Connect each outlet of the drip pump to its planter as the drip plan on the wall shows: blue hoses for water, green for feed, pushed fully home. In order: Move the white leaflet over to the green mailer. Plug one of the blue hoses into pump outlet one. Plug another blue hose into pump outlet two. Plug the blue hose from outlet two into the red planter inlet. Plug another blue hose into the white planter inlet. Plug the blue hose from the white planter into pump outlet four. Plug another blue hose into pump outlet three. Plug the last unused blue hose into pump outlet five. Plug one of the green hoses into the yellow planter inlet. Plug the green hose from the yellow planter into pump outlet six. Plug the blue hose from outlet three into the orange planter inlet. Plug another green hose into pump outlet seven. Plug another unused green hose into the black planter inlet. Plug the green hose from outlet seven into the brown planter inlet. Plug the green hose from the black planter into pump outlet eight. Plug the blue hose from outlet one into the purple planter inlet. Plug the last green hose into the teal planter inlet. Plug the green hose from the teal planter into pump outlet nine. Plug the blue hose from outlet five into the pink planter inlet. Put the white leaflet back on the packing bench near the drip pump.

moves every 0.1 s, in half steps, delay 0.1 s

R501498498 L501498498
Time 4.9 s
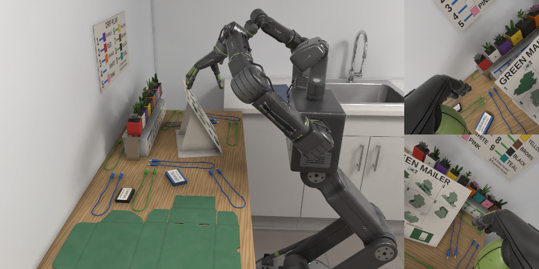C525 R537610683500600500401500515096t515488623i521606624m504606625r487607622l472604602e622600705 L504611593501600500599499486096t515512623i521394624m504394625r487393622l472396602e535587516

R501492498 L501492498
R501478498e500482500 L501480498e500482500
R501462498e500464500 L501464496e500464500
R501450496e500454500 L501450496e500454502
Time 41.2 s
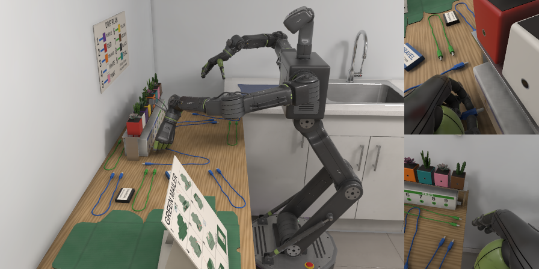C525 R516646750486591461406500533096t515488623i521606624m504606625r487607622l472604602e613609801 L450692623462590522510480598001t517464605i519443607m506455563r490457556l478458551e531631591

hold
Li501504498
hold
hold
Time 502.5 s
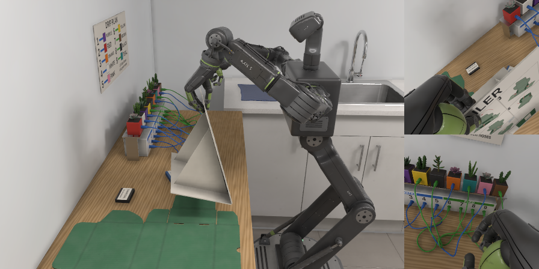C525 R513647707485591461406500535010t517530606i518565608m506544574r490540566l479539559e606622758 L503609536528596502595472488000t515460624i521447625m504449625r488452621l473451609e569596502

L519496598500498500500e486476518
L518498596
L518496594500498500500
L518496594
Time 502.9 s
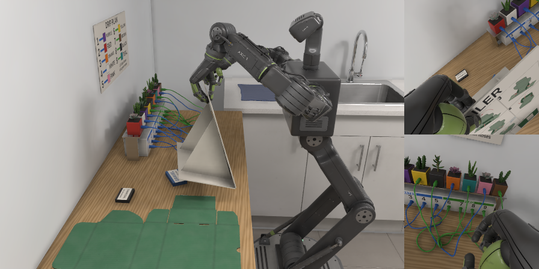C525 R513647707485591460406500535010t517530606i518565608m506544574r490540566l479539559e606622758 L506609558528596502596472490000t515460624i521447625m504449625r488452621l473451609e565591507

L518498596502498500500
L518498596e476466536
L518496594502498500500e475462543
L520496594e472464548
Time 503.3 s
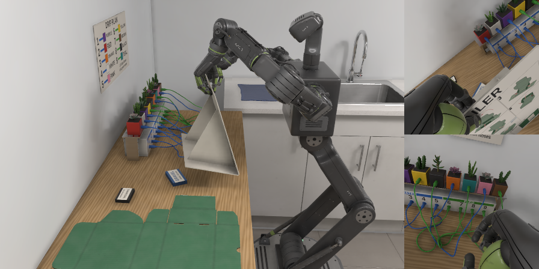C525 R512647707485591460406500535010t517530606i518565608m506544574r490540566l479539559e606622758 L510609579528596503596472491000t515460624i521447625m504449625r488452621l473451609e559584515

L520498594500498500500e471466554
L518498594500498500500e470466558
L518496594e471466562
L518496594502498500500e474468566
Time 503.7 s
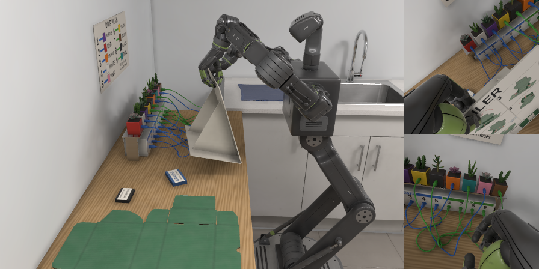C525 R513647707485591460406500535010t517530606i518565608m506544574r490540566l479539559e606622758 L513609600528596503596472492000t515460624i521447625m504449625r488452621l473451609e553576528

L517498592e477470571
L517496592500498500500
L519496592500498500500
L519498592
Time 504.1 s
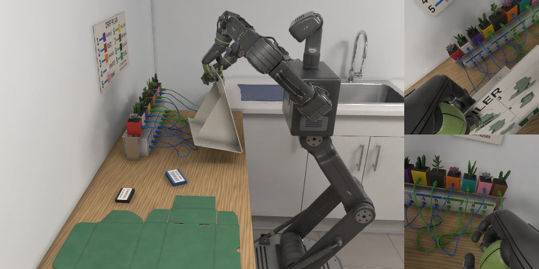C525 R513647707485591460406500535010t517530606i518565608m506544574r490540566l479539559e606622758 L517609621529596503596471494000t515460624i521447625m504449625r488452621l473451609e548570544

L517500591502498501500
L517506591e493484584
L516518576502498500500e494490571
L511538547
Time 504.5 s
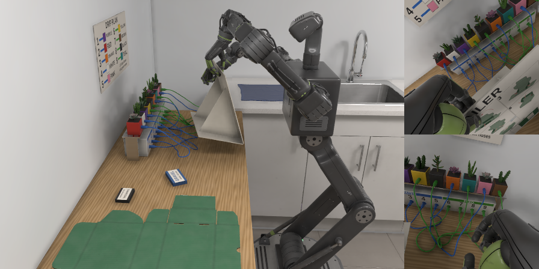C525 R513647707485591460406500535010t517530606i518565608m506544574r490540566l479539559e605622758 L520611641529596504596472495000t515460624i521447625m504449625r488452621l473451609e546567561

L501550520
L486550503
L471540499
L461524501
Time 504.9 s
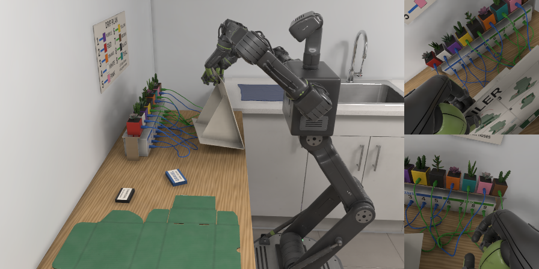C525 R513647707485591460406500535010t517530606i518565608m506544574r490540566l479539559e605622758 L517622644529596504596471495000t515460624i521447625m504449625r488452621l473451609e541571563

L457512502
L455506502
L459506499e491510514
L465508498
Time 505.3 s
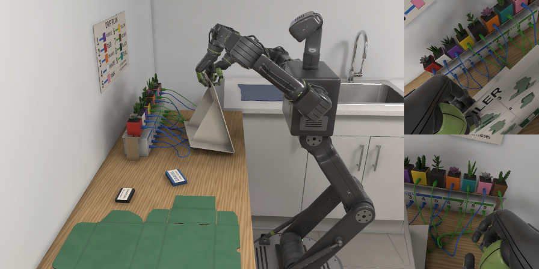C525 R513647707485591460406500535010t517530606i518565608m506544574r490540566l479539559e606622758 L507625645529596504596471495000t515460624i521447625m504449625r488452621l473451609e538574566

L470510497
L474512496
L476514495
L476514495
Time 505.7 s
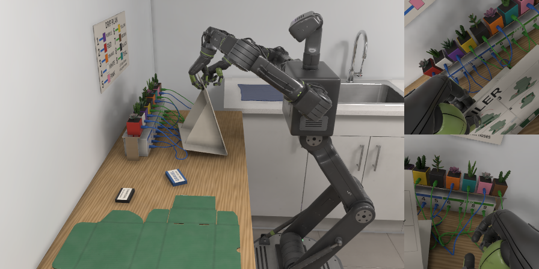C525 R513647707485591460406500535010t517530606i518565608m506544574r490540566l479539559e606622758 L501628644529596504596471495000t515460624i521447625m504449625r488452621l473451609e536577567

L476514495
L476514495
L479516497
L479520497r501504498
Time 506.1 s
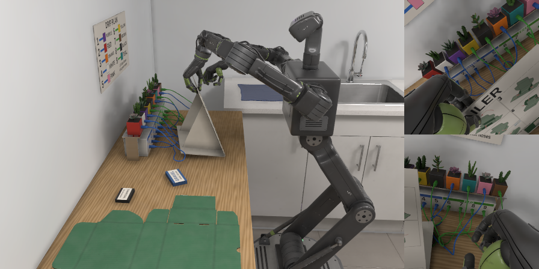C525 R513647707485591460406500535010t517530606i518565608m506544574r490540566l479539559e606622758 L495631644529596505596472495000t515460624i521447625m504449625r487451621l473451609e534580568

L485518497
L496514499498500500500
hold
hold
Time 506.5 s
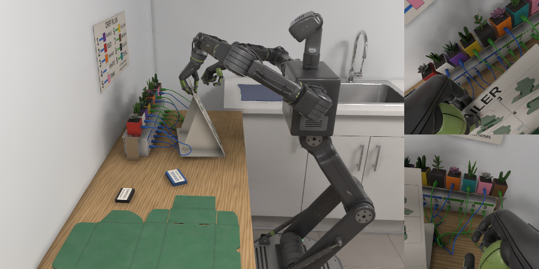C525 R513647707485591460406500535010t517530606i518565608m506544574r490540566l479539559e606622758 L492633644528596504596472495000t515460624i521447625m504449625r488451621l473451609e533582569

hold
hold
hold
Lt499485494i499509496m501504498r500503499
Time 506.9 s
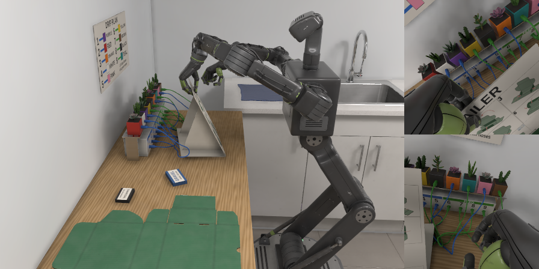C525 R513647707485591460406500535010t517530606i518565608m506544574r490540566l479539559e606622758 L492633644528596504596472495000t515460624i521447625m504449625r488451621l473451609e533582569

Lt500497499i500502499m500501499r500501500
Lt500502500i500498500m500498500r500498500l500498500
Lt500504500i500496500m500496500r500496500l499497500
Lt500507500i500492500m500490500r500489500l499492500
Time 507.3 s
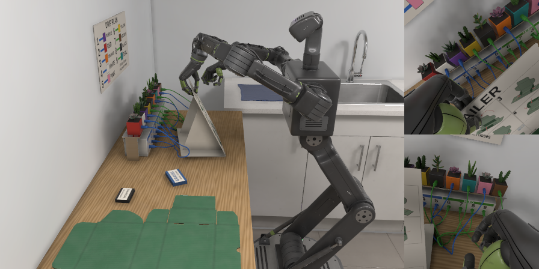C525 R513647707485591460406500535010t517530606i518565608m506544574r490540566l479539559e606622758 L492634644528596504596472495002t515463624i521445625m504447625r487449621l472449609e533582569

Lt500518500i500483500m500486500r500482500l500478500
Lt500515500i500486500m500485500r501486500
Lt500508500i500492500r500490500
Lr500494500l501495500
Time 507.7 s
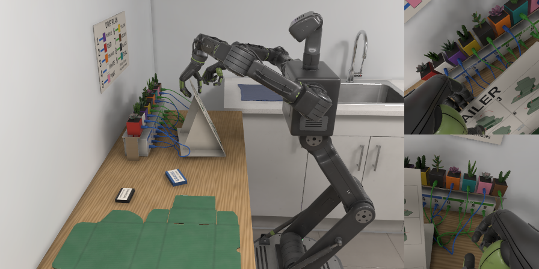C525 R513647707485591460406500535010t517530606i518565608m506544574r490540566l479539559e606622758 L493634644528596504596472495034t515478624i521429625m504430625r488432622l472428609e533582569

Ll500498500
L500492498
L489476496
L481460496
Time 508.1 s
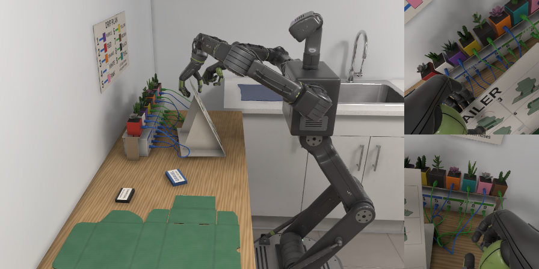C525 R513647707485591460406500535010t517530606i518565608m506544574r490540566l479539559e606622758 L491632644528596504596472495034t515478624i521429625m504429625r488428622l472426609e533582569

L479454497e507490521
L485452495e509486521
L499448494e511484514
L519444495e515478505
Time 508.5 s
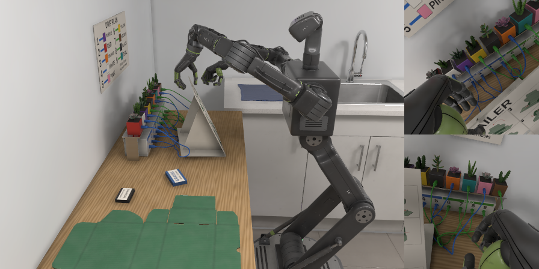C525 R512647707485591460406500535010t517530606i518565608m506544574r490540566l479539559e606622758 L488622644528596504596472495034t515478624i521429625m504429625r488428622l472426609e535579572

L541444492
L562452492
L580468492
L590484489
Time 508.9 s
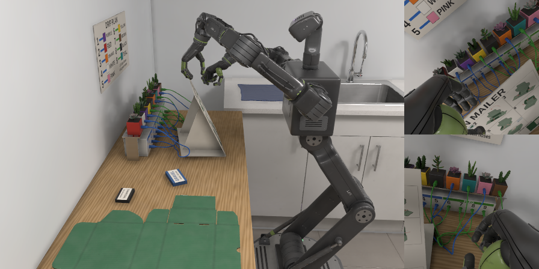C525 R513647707485591460406500535010t517530606i518565608m506544574r490540566l479539559e606622758 L502612642528596504596472495034t515478624i521429625m504429625r488428622l472426609e540572568

L594494490e526472469
L580498492e524476478
L544498494
hold
